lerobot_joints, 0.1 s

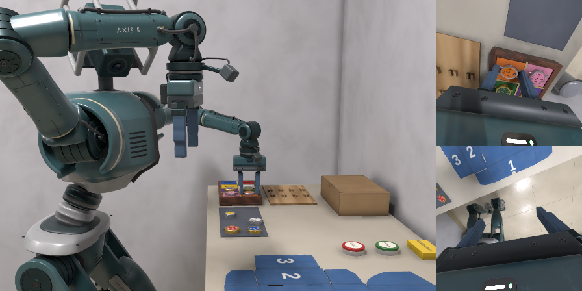R joints 7 127 18 118 134 -93 32, 306 -327 1114, 0 0 -100, 0 -100 0, 110. L joints 86 78 -96 113 86 -82 -46, 387 368 844, 0 0 -100, -99 -14 0, 44. Torso joints 328. Base. Camera 463 -1136 1246, -12 98 -16, 99 12 -1
{"right_j1.pos": 7.0, "right_j2.pos": 126.6, "right_j3.pos": 17.9, "right_j4.pos": 117.6, "right_j5.pos": 133.7, "right_j6.pos": -92.6, "right_j7.pos": 32.3, "right_grip.pos": 100, "left_j1.pos": 86.3, "left_j2.pos": 77.6, "left_j3.pos": -95.6, "left_j4.pos": 113.4, "left_j5.pos": 85.6, "left_j6.pos": -81.9, "left_j7.pos": -46.0, "left_grip.pos": 40, "t1.pos": 328.4, "forward.pos": 0.0, "left.pos": 0.0, "turn_left.pos": 0.0}

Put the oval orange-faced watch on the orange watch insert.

{"right_j1.pos": 7.0, "right_j2.pos": 126.5, "right_j3.pos": 17.9, "right_j4.pos": 117.7, "right_j5.pos": 133.7, "right_j6.pos": -92.6, "right_j7.pos": 32.3, "right_grip.pos": 100, "left_j1.pos": 89.7, "left_j2.pos": 77.4, "left_j3.pos": -99.7, "left_j4.pos": 113.4, "left_j5.pos": 86.0, "left_j6.pos": -80.9, "left_j7.pos": -45.9, "left_grip.pos": 53, "t1.pos": 329.0, "forward.pos": 0.0, "left.pos": 0.0, "turn_left.pos": 0.0}
